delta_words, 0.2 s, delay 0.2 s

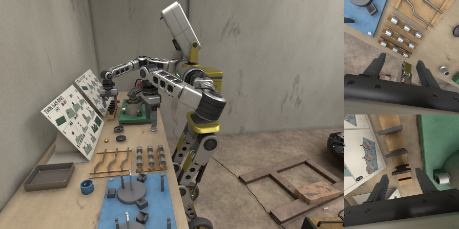R -419 484 1262, 0 100 0, 99 0 15, 62. L -90 366 783, 0 100 0, -42 0 91, 71. Base. Camera 571, 0 40 92, 100 -1 0

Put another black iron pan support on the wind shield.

R down 18 B500500500
